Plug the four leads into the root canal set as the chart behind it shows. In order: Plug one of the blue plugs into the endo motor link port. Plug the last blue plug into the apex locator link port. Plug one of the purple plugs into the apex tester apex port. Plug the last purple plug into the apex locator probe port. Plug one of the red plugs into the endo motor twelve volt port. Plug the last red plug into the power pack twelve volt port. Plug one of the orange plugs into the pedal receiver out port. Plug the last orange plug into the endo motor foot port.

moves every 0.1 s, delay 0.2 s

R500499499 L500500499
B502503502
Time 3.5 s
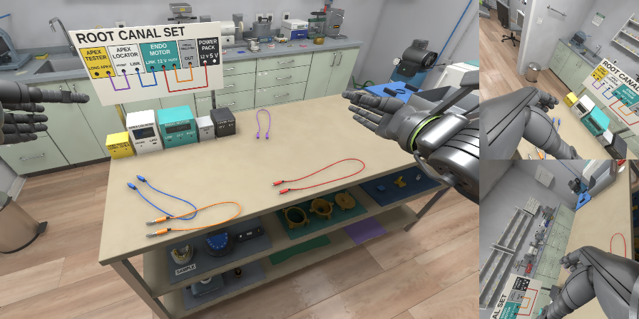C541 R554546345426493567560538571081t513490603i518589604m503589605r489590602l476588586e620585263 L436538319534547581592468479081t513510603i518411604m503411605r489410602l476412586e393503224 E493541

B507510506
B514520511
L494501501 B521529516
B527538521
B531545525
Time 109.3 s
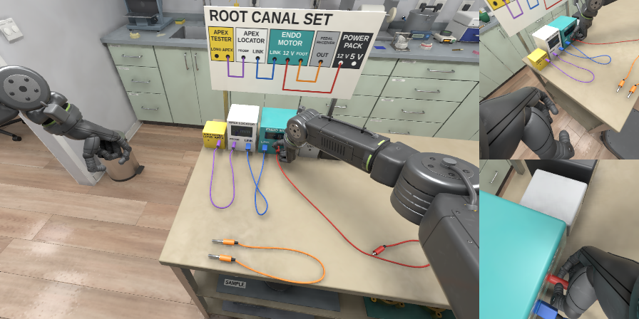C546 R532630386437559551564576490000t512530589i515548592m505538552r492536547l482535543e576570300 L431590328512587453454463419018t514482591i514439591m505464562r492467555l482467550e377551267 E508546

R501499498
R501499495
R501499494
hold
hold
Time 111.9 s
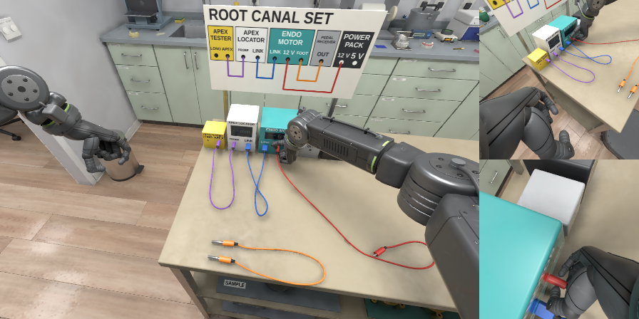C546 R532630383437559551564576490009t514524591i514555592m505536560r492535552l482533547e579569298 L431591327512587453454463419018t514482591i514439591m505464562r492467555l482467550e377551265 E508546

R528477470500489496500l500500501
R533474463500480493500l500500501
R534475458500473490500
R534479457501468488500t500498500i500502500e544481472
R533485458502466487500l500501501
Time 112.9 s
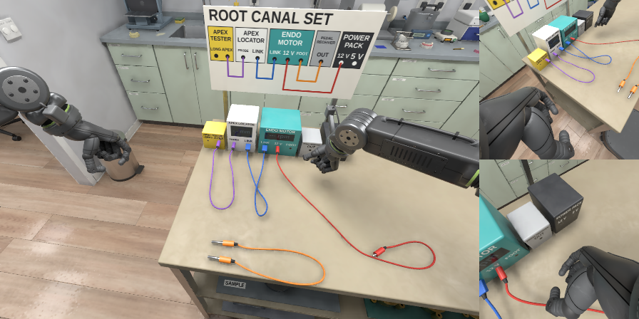C546 R553618356433573515572559535011t514523591i514557592m505536562r492534555l482533550e610559279 L431591327512587453454463419018t514482591i514439591m505464562r492467555l482467550e377551265 E508546

R528501466509466490500
R527501466509466491500e524497463
R527501466510466492500e522498462
R527501466511466494500e521498459
R528502466512466495500e519498458
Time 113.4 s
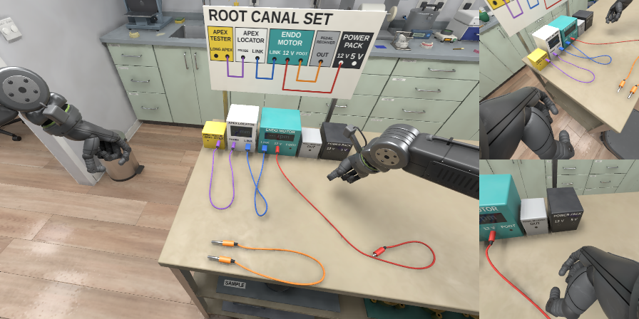C546 R566618341444582493550541576011t514522591i514557592m505536562r492534555l482533550e621559263 L431591328512587453454463419018t514482591i514439591m505464562r492467555l482467550e376551265 E508546

R528501465512467496500e517499456
R528501464513467497500
R529502463513467498500
R530503462513466500500
R530505460513466501500
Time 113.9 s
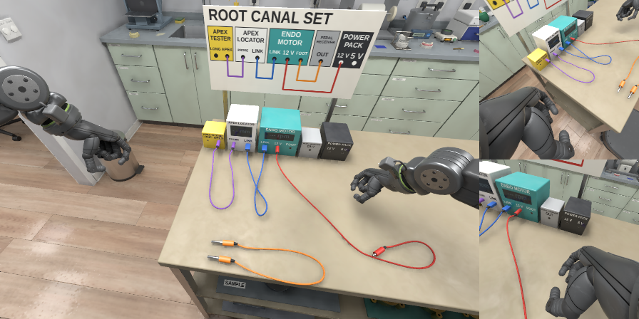C546 R577619328453587484514525596012t514522591i514557592m505536562r492534555l482533550e628558245 L431591328512587453454463419018t514482591i514439591m505464562r492467555l482467550e376551265 E508546

R530507458513467502500
R528512458512469503500
R522518460511473504500
R514523466508477504500
R504526474506484502500
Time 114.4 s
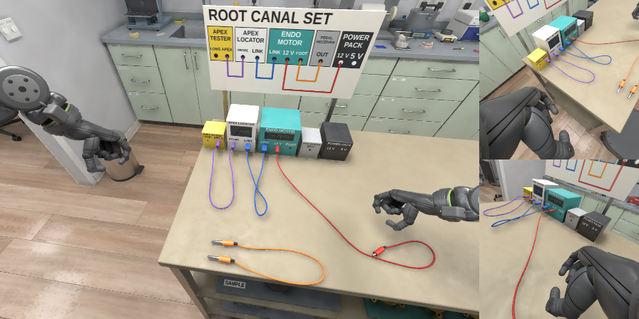C546 R589622311460590480469508595012t514522591i514557592m505536562r492534555l482533550e630559229 L431591328512587453454463419018t514482591i514439591m505464562r492467555l482467550e376551266 E508546

R498525483503491501500
R497517490
hold
R499502498500499500500
hold
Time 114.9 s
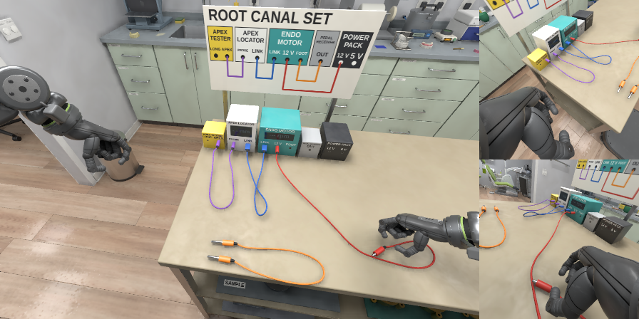C546 R590632303461590479453500588012t514522591i514557592m505536562r492534555l482533550e630560227 L431591328512587453454463419018t514482591i514439591m505464562r492467555l482467550e376551266 E508546

hold
R496506499
R492512498501500500500
R491516497
R492515497
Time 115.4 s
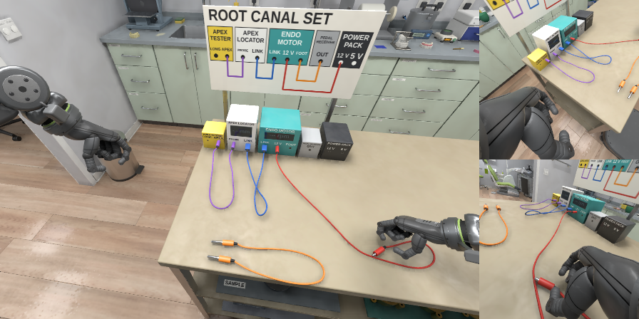C546 R589634303462590479452500588012t514522591i514557592m505536562r492534555l482533550e630560228 L431591328512587453454463419018t514482591i514439591m505464562r492467555l482467550e376551266 E508546

R493513497
R495510497
R496507497
R498503498
hold
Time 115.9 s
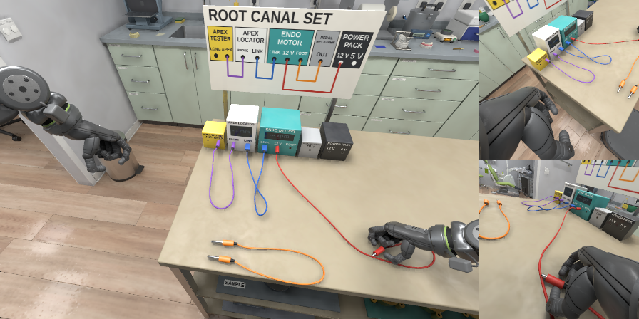C546 R587639302461590479452500588011t514522590i514557592m505536562r492534555l482533550e630562230 L431591328512587453454463419018t514482591i514439591m505464562r492467555l482467550e376551266 E508546

Rt500503500i500497500
Rt500505500i500495500
hold
Ri500495500
Ri501495500
Ri501495500
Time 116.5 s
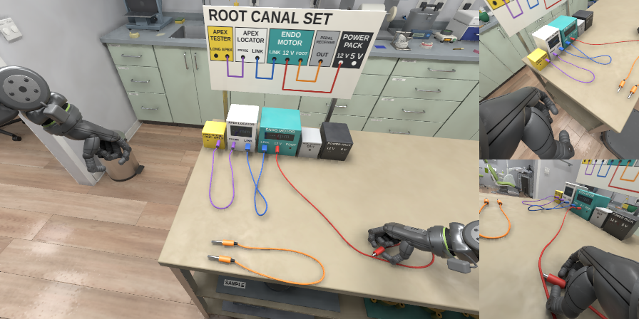C546 R587639302462590479452500588006t515526590i515552592m505536562r492534555l482533550e630562230 L431591328512587453454463419018t514482591i514439591m505464562r492467555l482467550e377551266 E508546

Rt500502500i501495500
Rt500500499i500498499
Rt500506498i501494497m500500498r500500498l500500498
R500496501t501511495i502490494m500500497
R499487503t501512495i502489494r500500497l501500498
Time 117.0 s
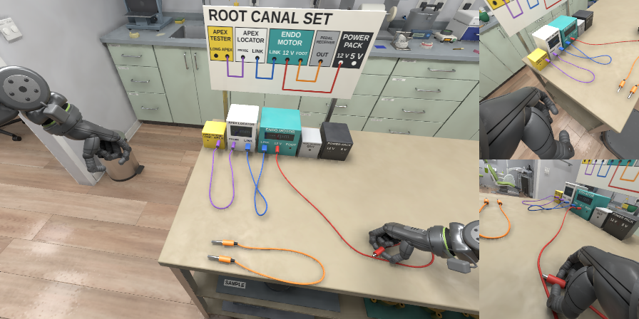C546 R587639302462590479452500588003t515526590i516547591m505536562r492534555l482533550e630562230 L431591328512587453454463419018t514482591i514439591m505464562r492467555l482467550e377551266 E508546

R498475508499504500500t501510496i501491495m500500497l501501498
R497465511497512499500t501506498i498494497m500500497r500500498
R496459516495520498500t501505498i498496498r500500498l500500498
R495457521493527497500t501506497i497495497m500500497r500500498l500500498
R494459527492532497500t502508496i501493496r500500498
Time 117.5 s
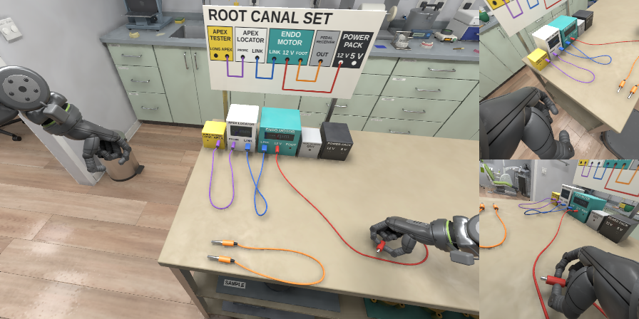C546 R586631305461590480459502591001t514527590i518546591m505536557r492534552l482534547e630560227 L431591328512587453454463419018t514482591i514439591m505464562r492467555l482467550e376551265 E508546

R493465532491535498500t501509496i502492496m500500498r500500498l500500498
R493471536491536500500t501510495i501491494m500500498r500500498
R493478538491536501500t501511495i500490494m500501498r500501498l500501498e499497531
R492484538491536501500t502512494e496497538
R492488538491536502500t504512494i496492496e494496542
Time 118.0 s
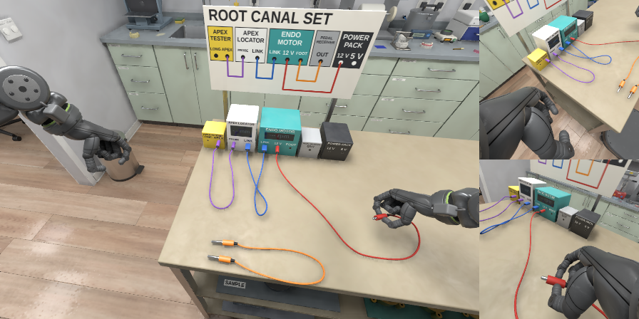C546 R583616319455589488507517598000t512528590i522544590m505537554r492534548l482534544e630558233 L431591328512587453454463419018t514482591i514439591m505464562r492467555l482467550e376551266 E508546

R492491537491536502500i497491495r499501499
R492493536492536503500
R492494536492536504500i502489493
R492495536492535505500
R492495536493535506500
